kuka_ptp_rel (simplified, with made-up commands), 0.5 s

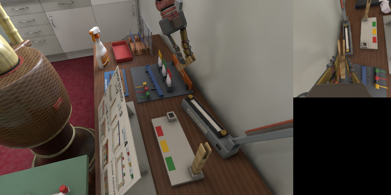R joints -26 25 46 61 -44 41 119, 743 210 876, 43 -30 -85, -82 -53 -22, 19. Torso joints 191. Base. Camera 694 -404 1253, -15 69 -71, 99 16 -5

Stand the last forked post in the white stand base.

PTP_REL {A1 -0.75, A2 0.25, A3 5.22, A4 -1.40, A5 -18.51, A6 13.68, A7 14.15}
GRIP(0.2)
